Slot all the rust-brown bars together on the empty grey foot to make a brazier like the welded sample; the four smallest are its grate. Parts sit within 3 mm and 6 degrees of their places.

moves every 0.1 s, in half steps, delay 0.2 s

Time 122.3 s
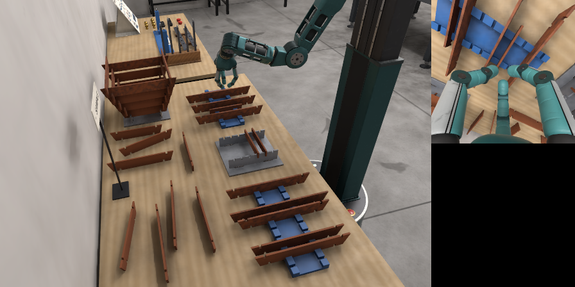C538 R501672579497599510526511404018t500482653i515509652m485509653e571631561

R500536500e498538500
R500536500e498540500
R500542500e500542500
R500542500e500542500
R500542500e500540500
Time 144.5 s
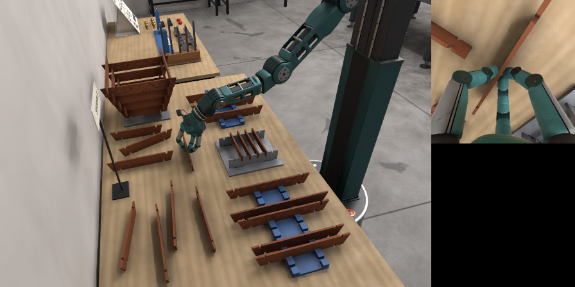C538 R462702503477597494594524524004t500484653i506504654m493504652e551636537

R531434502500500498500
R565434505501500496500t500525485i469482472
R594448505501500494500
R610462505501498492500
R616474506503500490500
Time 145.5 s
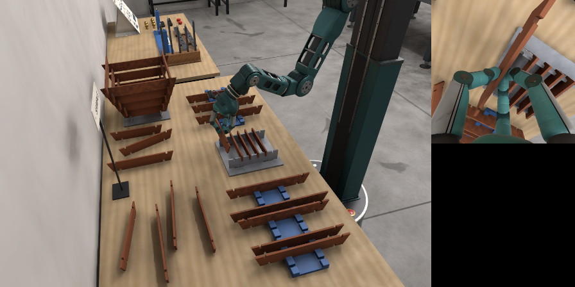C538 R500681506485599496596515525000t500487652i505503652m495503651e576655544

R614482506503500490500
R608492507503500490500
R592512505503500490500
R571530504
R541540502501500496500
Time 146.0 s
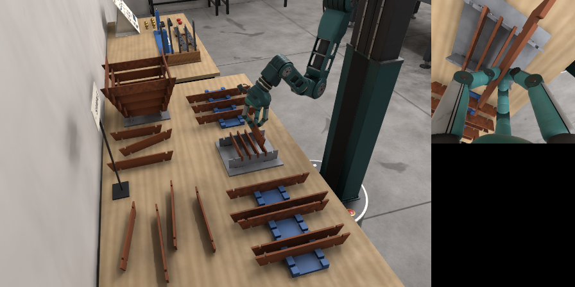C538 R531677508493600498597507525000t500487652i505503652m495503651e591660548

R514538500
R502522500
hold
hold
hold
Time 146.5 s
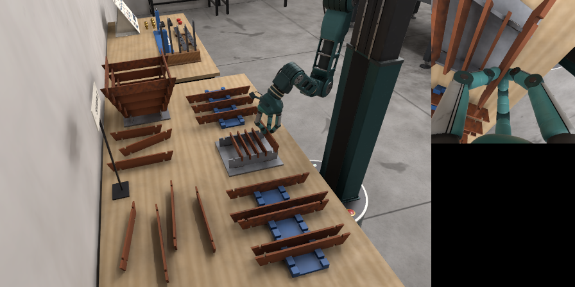C538 R541686508497600499597503525000t500487652i505503652m495503651e599663554

hold
R500504500502500500500
R498510500
R498510500502500498500
R500510500
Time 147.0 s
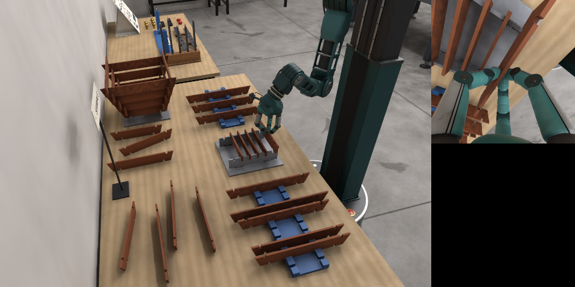C538 R541687508497600500597503525000t500487652i505503652m495503651e599663554

R502512500
R504514499
R500510502
R495504505
R498502502
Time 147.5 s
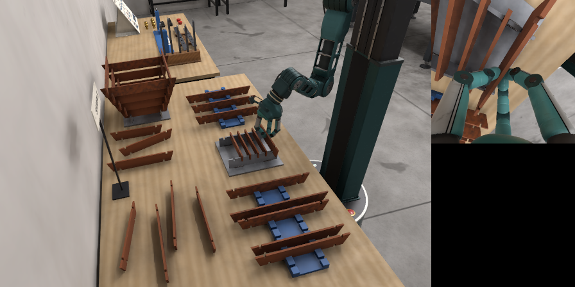C538 R541691508498600501597501525000t500487652i505503652m495503651e600663555

R504500501
R502502500
R498502498
R498506498
R502508500
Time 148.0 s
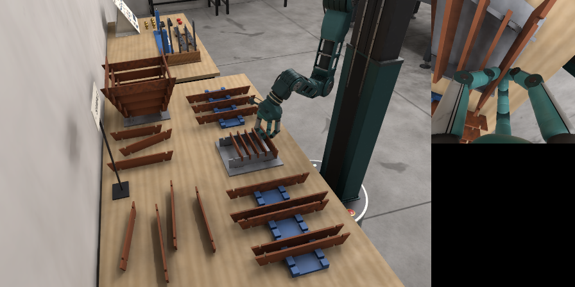C538 R541692508498600501597501525000t500487652i505503652m495503651e601663555

hold
hold
hold
R500502500t500513493i483490488m516491489
Rt500499500i499500500m501500500
Ri501500500m499500500
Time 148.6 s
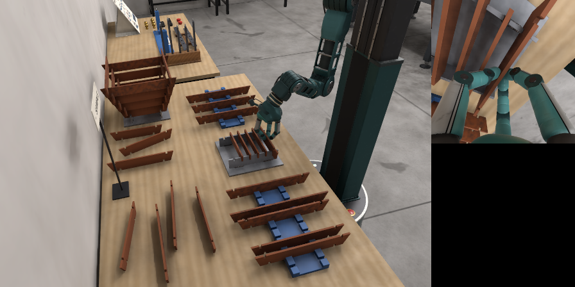C538 R541693508498600500597502525000t500487652i505503652m495503651e601663556

Rt500499500i501501500m499501500
Rt500499499i501501499m499501499
Rt500498499i502501499m498501499
Rt500493500i510506499m491505500
Rt500493501i512507500m489506501
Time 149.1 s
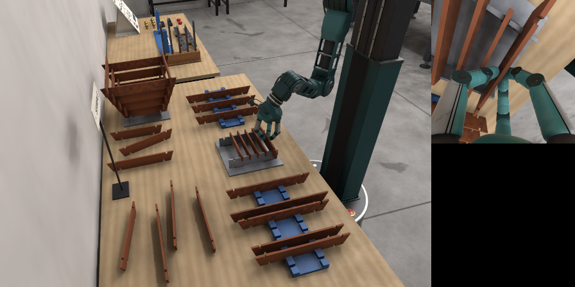C538 R541693508498600501597502525006t500484652i508504653m492504652e601663556

Rt500496501i509505500m491505501
Rt500501501i503502501m497502501
hold
Rt500502500
Rt500502500
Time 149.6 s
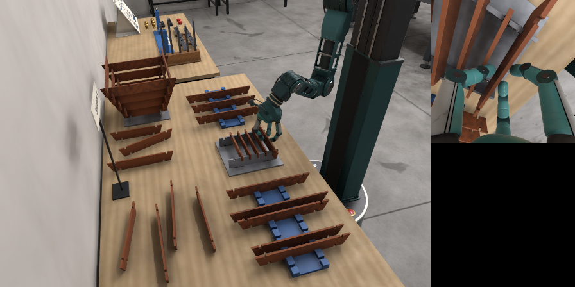C538 R541694508498600501597502525026t500478652i518510652m482510652e601663556

hold
hold
R500476500t500498500i501501500m498501500
R500452500
R500448500
R500456500
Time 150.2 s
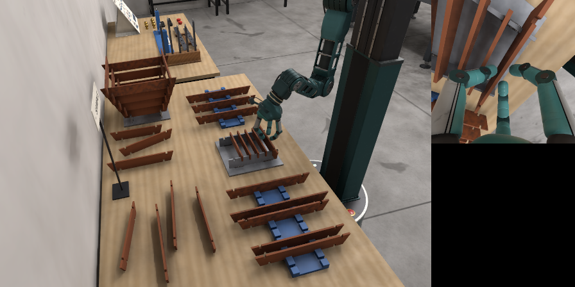C538 R541690508498600500597502525025t500479653i518510653m482510652e601663555

R500474500
hold
hold
hold
B503500500
B512500502
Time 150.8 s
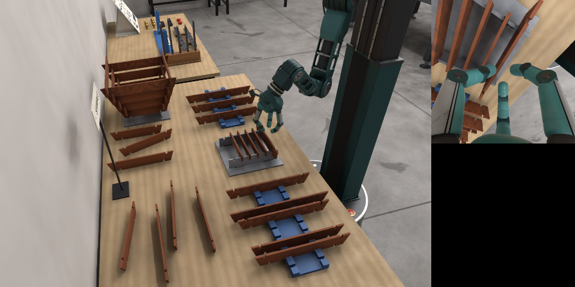C538 R541682508498600501597502525027t500478653i519511653m481511652e597662552

B524500504
B537500506
B547500507
B555500509
B560501510
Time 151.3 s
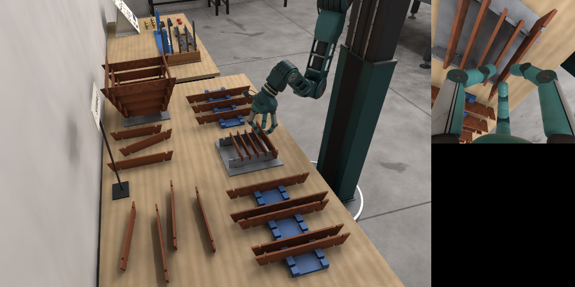C538 R533682505498600500596502526027t500478653i519511653m481511652e588662549

B562501510
B562501509
B559500508
B553500507
R502498502 B545500507
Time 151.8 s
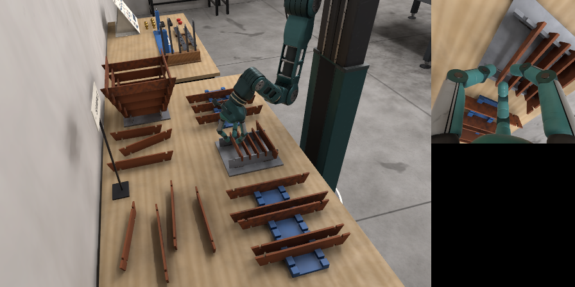C538 R504682493498600500595502530027t500478653i519511653m481511652e557662539

B534500507
B522500504
B509500502
hold
hold
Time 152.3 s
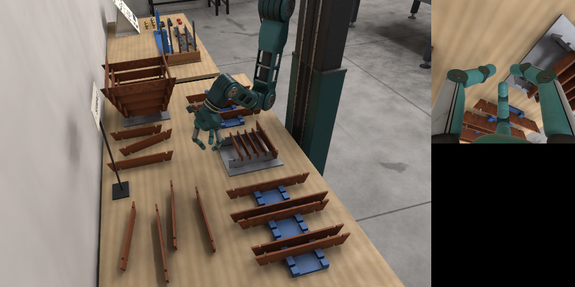C538 R483683484499600501595501532027t500478653i519511653m481511652e537662531

hold
hold
hold
hold
hold
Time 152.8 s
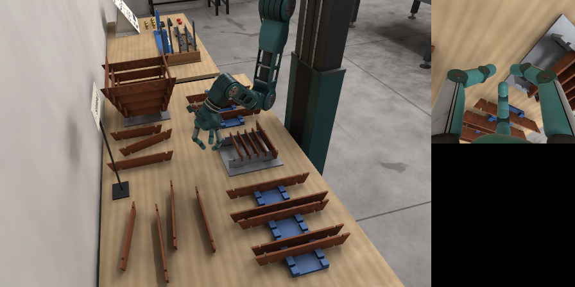C538 R484682484498600500595502532027t500478653i519511653m481511652e537662531

R478500517498514502500
R450502533494528503500
R428504548490540503500
R411504559491550507500
R404504566491556509500
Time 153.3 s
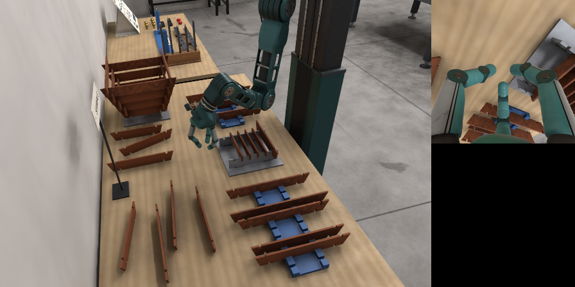C538 R479683488497600499597503522027t500478653i519511653m481511653e535662532

R400504566491558511500
R401504568493558511500
R398504567494558513500
R398504567496560515500
R398504567496560515500
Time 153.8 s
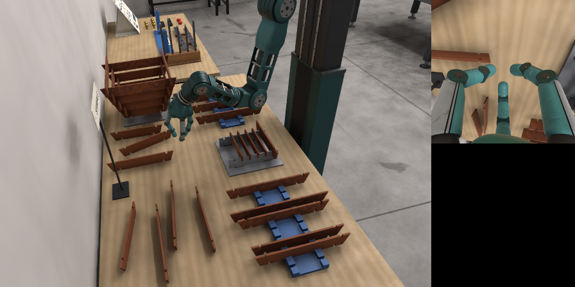C538 R453684505488599494595510471027t500478653i519511653m481511653e526660532

R398504565498558514500
R400504564500558514500
R400504564502558514500
R402508562502558514500
R413512555504550514500
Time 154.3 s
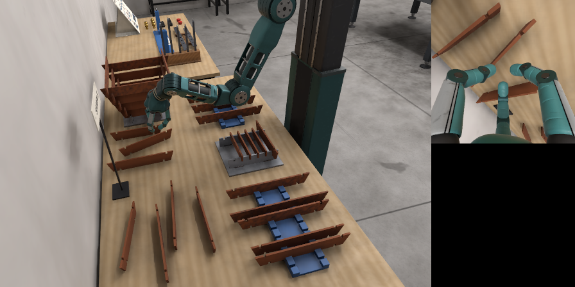C538 R424685523474597501563517425027t500478653i519511653m481511653e509654531

R429514544504540512500
R456522528503526508500
R478526513503514504500
R492518503
R498506498500502502500
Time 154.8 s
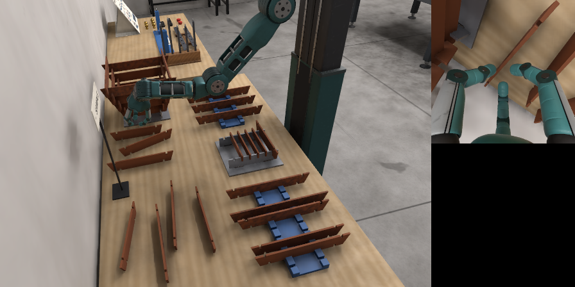C538 R403690537468594515525523406027t500478653i519511653m481511653e490640529

hold
hold
R500514498
R499528496500498500500
R499532496
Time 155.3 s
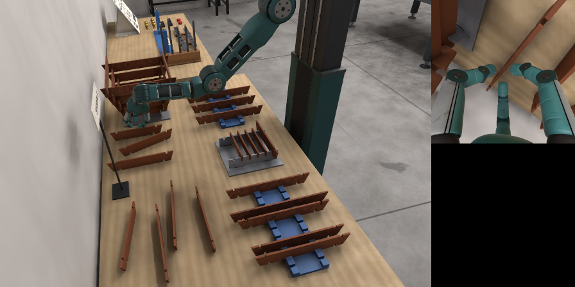C538 R402692538468593516522524406027t500478653i519511653m481511653e489639529

R500530498
R502526500
R500520500t500503500i497498500m502499500
R500512500t500506500i495497500m504497500
R500506500i495497500
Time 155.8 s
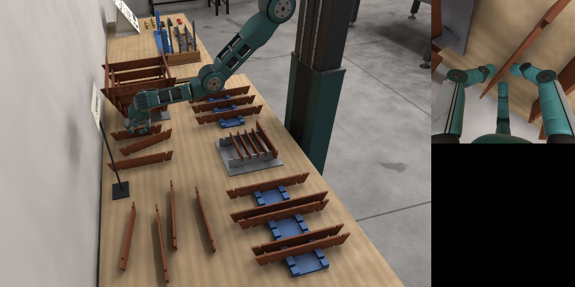C538 R402700537467593516523524406027t500478653i519511653m481511653e488638528

Rt500506500i494497500m505497500
Rt500506500i494497500m505497500
Rt500506500i494497500m505497500
R500500500t500500499i494496499m505497500
Ri492496499m505497500
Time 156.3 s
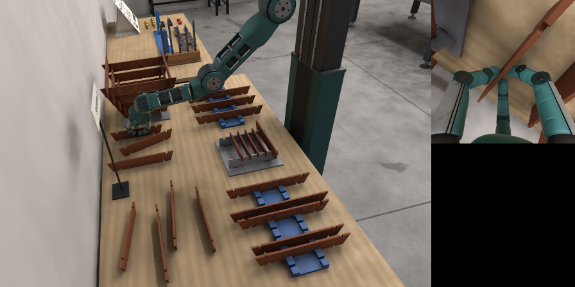C538 R402702537467593516523524406013t500485653i512507653m487508653e487637528

Rm505497500
Ri494496498m505497499
Rt500507497i491495494m507496496
Rt500517491i479488484m518490486
Rt500526485i469482474m527484476
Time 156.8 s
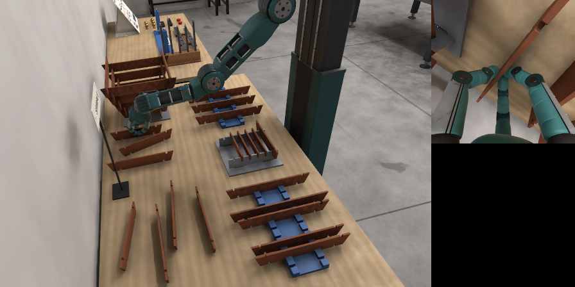C538 R402702537467593516523524406006t500483653i508505655m493504653e487637528

Rt500527484i468481471m529483474
Rm528484474
hold
R500496500
hold
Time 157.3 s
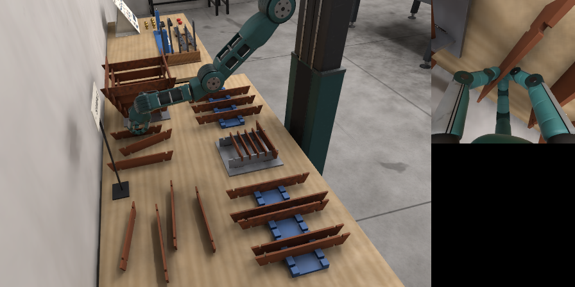C538 R402702537468593516523524406001t500486652i506503652m495503651e487637528

hold
R500468500
R504440497500498500500
R522434485498486498500
R544440470498474498500
R564448455496464499500
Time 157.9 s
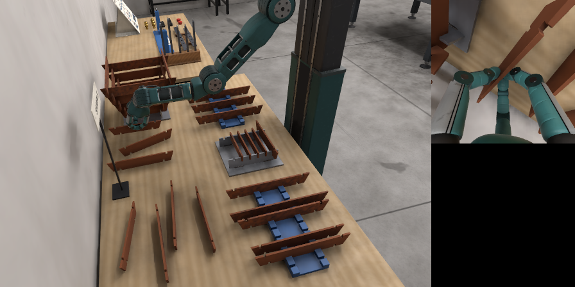C538 R403694537468593515525524406001t500486652i505503652m495503651e489639528

R577454447496456499500
R587464443495450497500
R589468445494450497500
R591474445493450495500
R592478447495450495500
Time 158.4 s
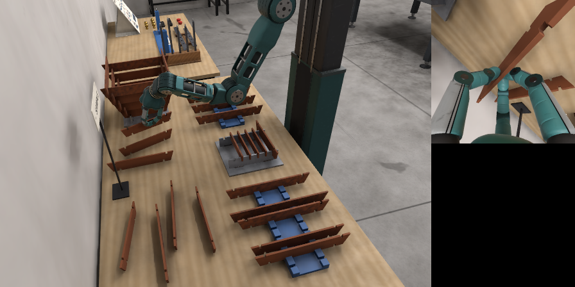C538 R423682523467595498560519422000t500486652i505503652m495503651e508653531

R594482451495450495500
R596484452495450495500
R599488454497452494500
R601494458497452492500
R602498462497452492500
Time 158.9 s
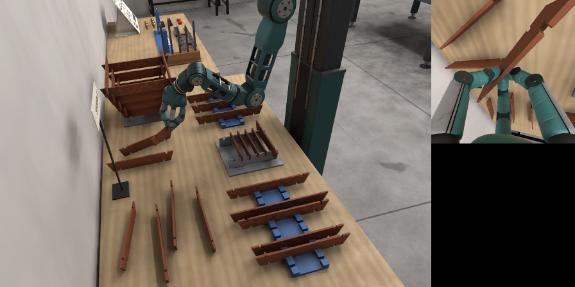C538 R449677509477595481589513457000t500486652i505503652m495503651e526660535

R604500463497452492500
R604504467497452492500
R601508472499454492500
R590510477499458494500m528484475
R576512483499464494500
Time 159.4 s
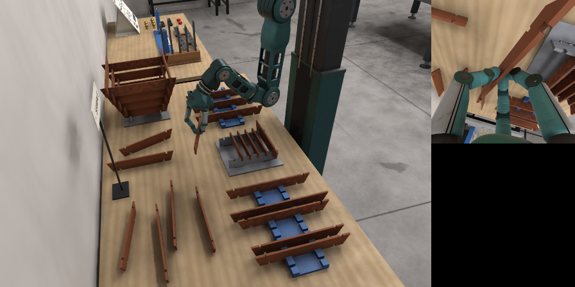C538 R477677499494596473600506500000t500486652i505503652m495503651e542663541

R557516488499474494500
R537520493499484496500
R518514496498492498500
R506504499
hold
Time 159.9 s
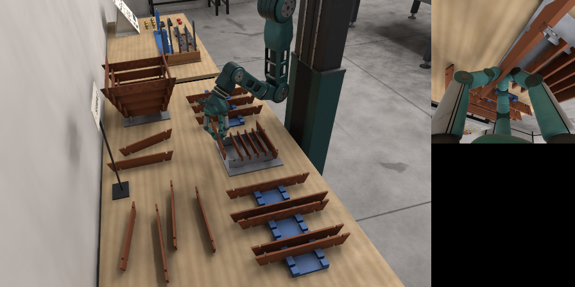C538 R494682496504596473597503525000t500486652i505503652m495503651e553663548

R500498500
hold
hold
R500498500
R500500500
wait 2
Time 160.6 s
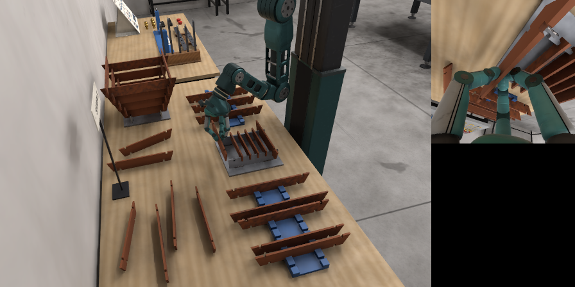C538 R494683496505596472597503526000t500486652i505503652m495503651e554663549

hold
B497500500
B486500500
B475500500
B473500500
B483500500
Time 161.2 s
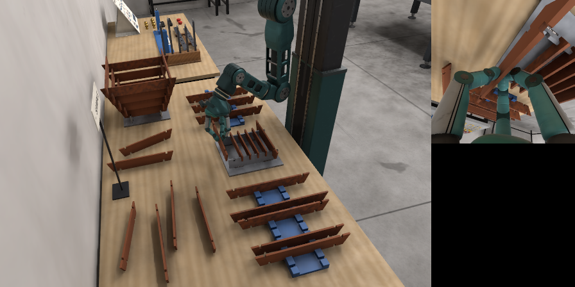C538 R496683496505596473597502526000t500486652i505503652m495503651e556663549

hold
hold
hold
hold
hold
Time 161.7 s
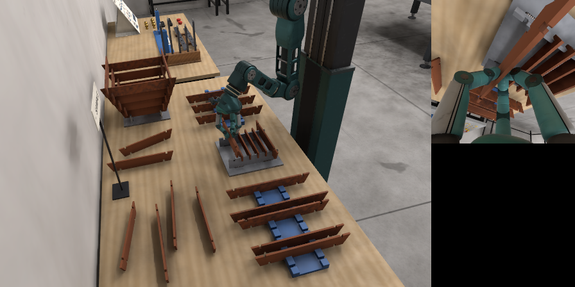C538 R504683499505596472597503526000t500486652i505503652m495503651e563663552

hold
hold
hold
R496512499
R498520500
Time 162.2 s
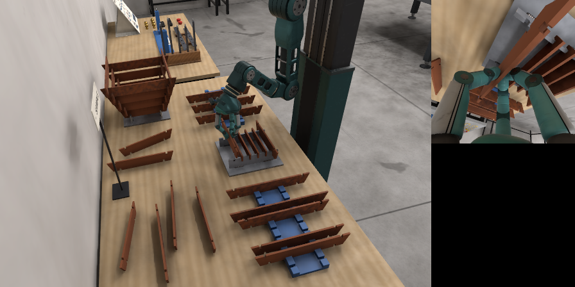C538 R504683499505596472597503526000t500486652i505503652m495503651e563663552

R500514500
hold
hold
hold
R500502502500498502500
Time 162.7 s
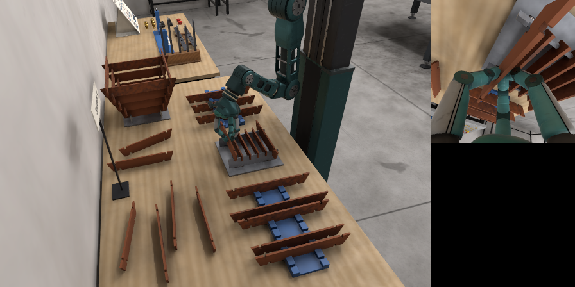C538 R503686498505596472597503526000t500487652i505503652m495503651e564663553

R502508502
R502510502500498502500
R500510500
R502512500
R502514500
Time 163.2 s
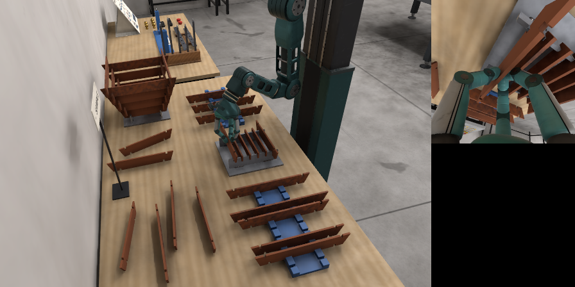C538 R503688499504596473596504527000t500487652i505503652m495503651e566663554

R498510502
R497504505
R499502504
R502504502
R500504500
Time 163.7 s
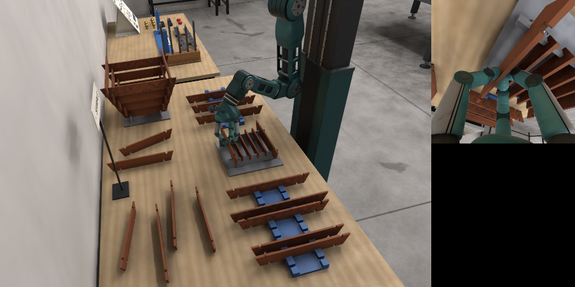C538 R503691499504596473596504527000t500486652i505503652m495503651e567663555

R495504497
R498504498
R498508500
R498506500
hold
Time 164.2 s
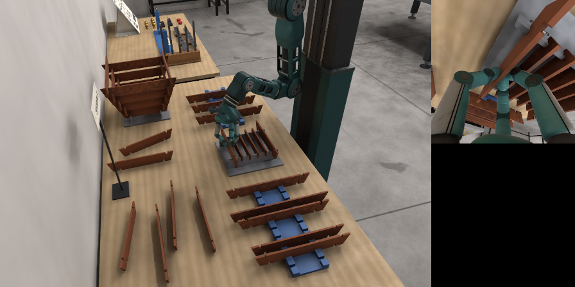C538 R503693499504596473596503527000t500486652i505503652m495503651e567663555

hold
R498502500t500513493i483490488m516491489
Rt500499500i499500500m501500500
Ri501500500m499500500
Rt500499500i501501500m499501500
